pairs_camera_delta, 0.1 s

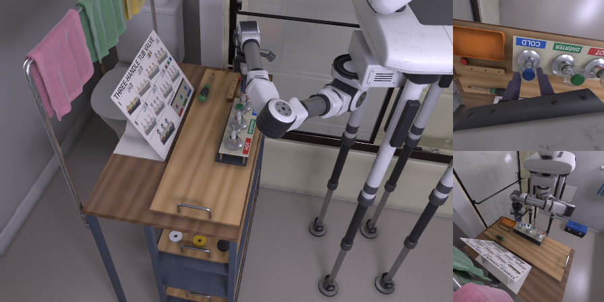R 67 -235 1521, -1 69 72, 15 72 -68, 33. Camera 1096, 2 -69 -72

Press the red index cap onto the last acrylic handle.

position x=+0 y=-11 z=-7 rotation rx=+0.0 ry=-0.1 rz=+0.0 grip=+5
